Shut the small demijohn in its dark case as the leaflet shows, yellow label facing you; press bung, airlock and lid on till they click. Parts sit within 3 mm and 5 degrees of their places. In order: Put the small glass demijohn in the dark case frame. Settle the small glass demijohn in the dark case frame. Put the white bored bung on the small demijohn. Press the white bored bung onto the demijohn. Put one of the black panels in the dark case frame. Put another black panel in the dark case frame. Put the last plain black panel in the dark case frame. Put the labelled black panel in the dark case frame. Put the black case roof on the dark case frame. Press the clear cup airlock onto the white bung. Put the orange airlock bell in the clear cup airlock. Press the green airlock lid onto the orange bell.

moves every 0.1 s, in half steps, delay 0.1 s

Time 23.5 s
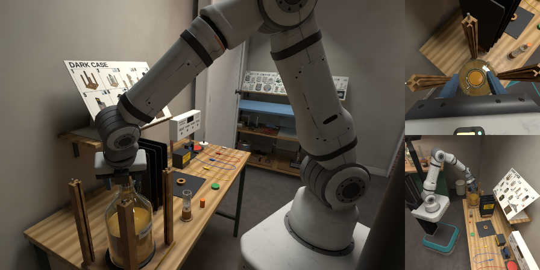C519 R449584372481587546594503534062e532475354

hold
hold
hold
R499504502
hold
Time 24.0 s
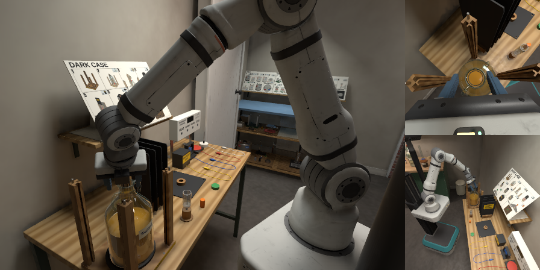C519 R449585372481587546594502534062e532475354

hold
hold
R506504500501502498500
R510510502501502496460
R510508502501500496460
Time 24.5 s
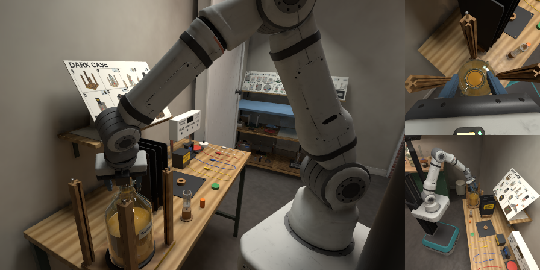C519 R450586373483587547594501533061e531475354

R504502501501500498460
R502500501500500500468
R500500500
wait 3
R500496500
R500490500
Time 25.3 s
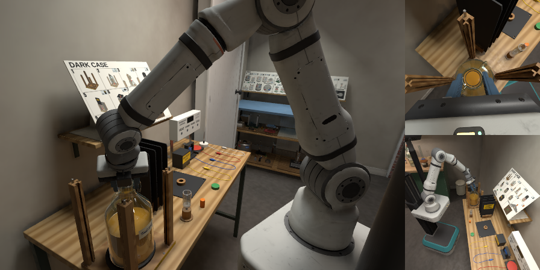C519 R451586373483587547594500533042e531475354

R500486500
R500482500
R499478497
R497474497
hold
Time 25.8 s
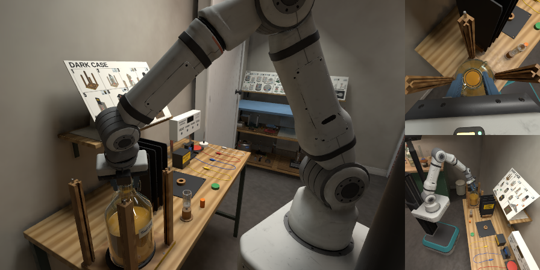C519 R450585373484587546594500533042e532475354

hold
R504476495
hold
hold
R501490496
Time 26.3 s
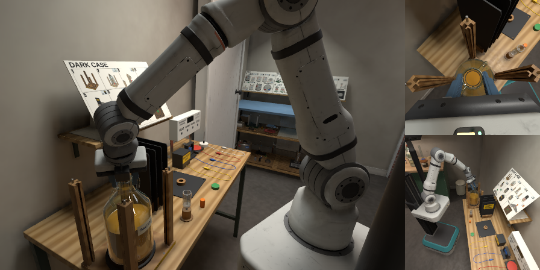C519 R450583373483587546594500533042e533474354

R501492496502498501500
hold
R506490496502498501500
R506488496502498501500
R503490497502496501500
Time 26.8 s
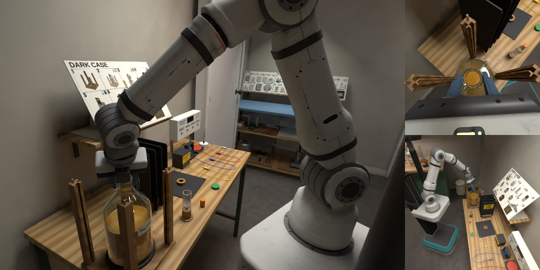C519 R450584372482587547594500535042e533474354

hold
hold
hold
hold
hold
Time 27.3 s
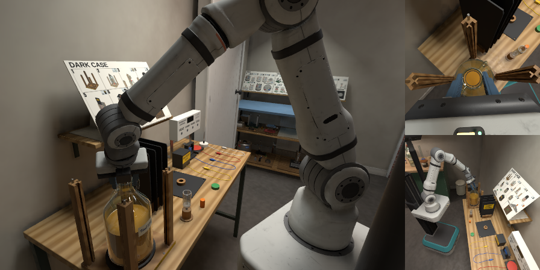C519 R450584372482587546593500536042e533474354

R503488497
R503486497
hold
R503486497
R503488497
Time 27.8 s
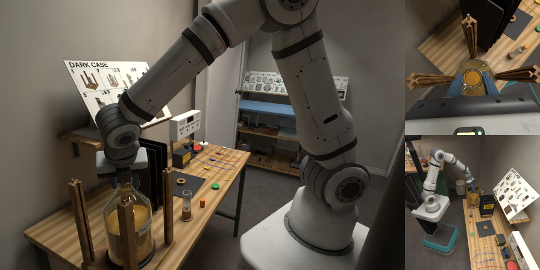C519 R450584372482587546593500536042e533474354

hold
hold
R503492499
R502498501
R502500501
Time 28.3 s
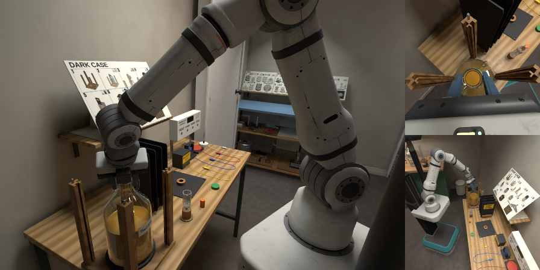C519 R450585372481587546593501536042e533474354

R503500499
hold
R503492497
hold
hold
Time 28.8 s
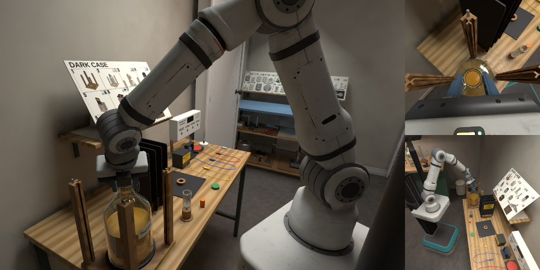C519 R450586373482587546593501536042e532475354

hold
R501490498
hold
R503492497
R503496497
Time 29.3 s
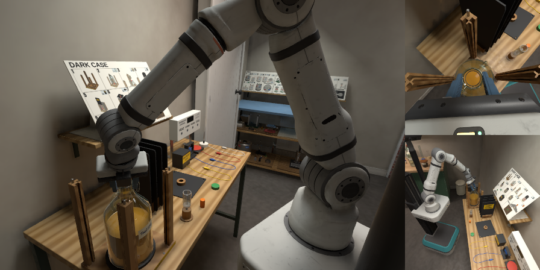C519 R450586372482587546593500536042e532475354

R503500499
R501500498
hold
hold
R501500498500500500500
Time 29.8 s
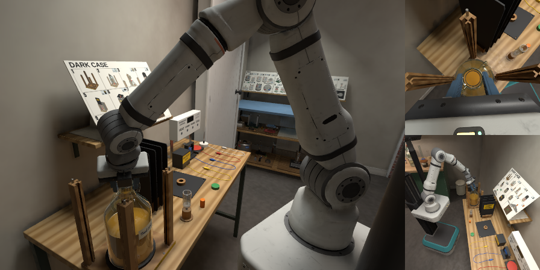C519 R451586372482587547593501536042e532475354

R501510503498500499520
hold
R502510501500500500500
hold
hold
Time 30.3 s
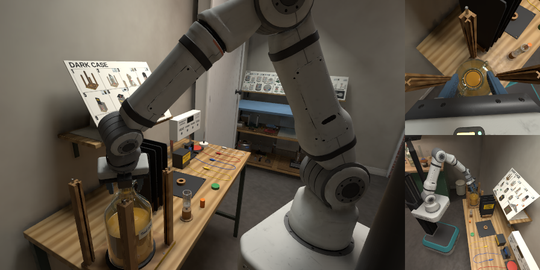C519 R451588373481587546593501536062e531475354

R500500500
hold
hold
hold
hold
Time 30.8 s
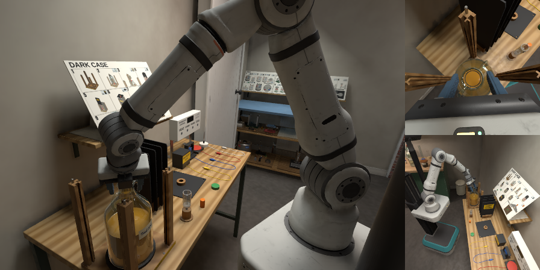C519 R451588373481587546593501536062e531475354

hold
R499500502
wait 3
R504482491
R509460486
R518436503498498499500
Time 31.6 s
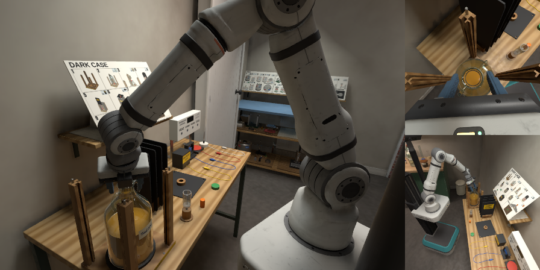C519 R451584371481587546593501536062e534474353

R525424531496498499500
R525436576494498500500
R523456609
R519476629496500499500
R518484633496502499497
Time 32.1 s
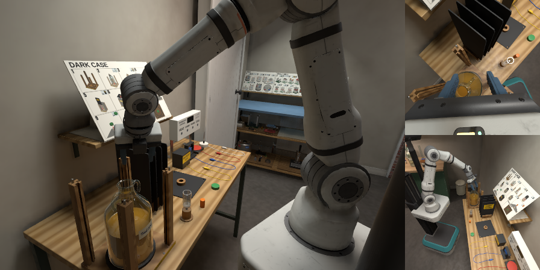C519 R457571392481589542593502537062e546468362

R515488634
R515490636499500502500
R513490635499500502500
R513492635499500502500
R513498635501496503500
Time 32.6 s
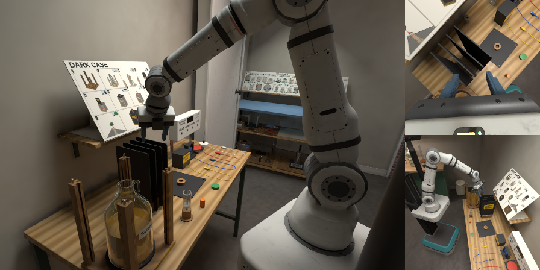C519 R460568427481590539593504537059e547469373

R511506635503494503500
R505524633502492505500
R498542628504488506500
R494566617507484505500
R489584603507482505500
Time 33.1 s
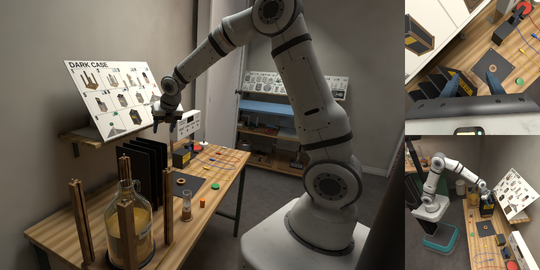C519 R461576460473588539589507546059e540476390

R481598589507480505500
R473606582507478505500
R463608576509476505500
R453606574509476505500
R441602572511474504500
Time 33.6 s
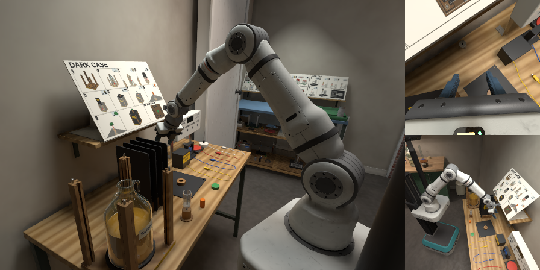C519 R453603482462585538578507562059e528494410

R431596568513474505500
R421590562513472505500
R414582557513472505500
R418570548511476504500
R427558539509480504500
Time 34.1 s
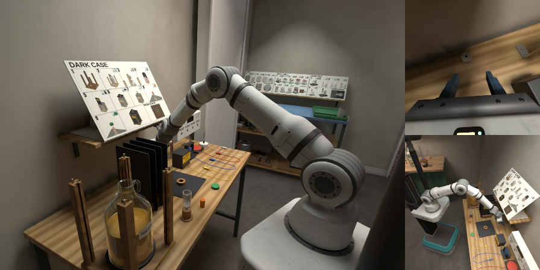C519 R434625498451579536561502579059e516522425

R443540527507484505500
R457530518505488504500
R476516508
R489506500502496501500
hold
